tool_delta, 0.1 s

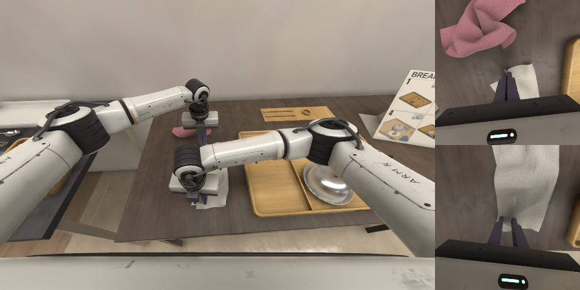R -61 527 167, 1 100 0, 100 -1 -6, 23. L -63 507 406, 0 100 0, 100 0 6, 2. Base. Head 0 52. Camera 1361, 0 78 62, 100 0 0

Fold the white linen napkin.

R500502504500500500491 L500500500500500500501 B500500500 E501500
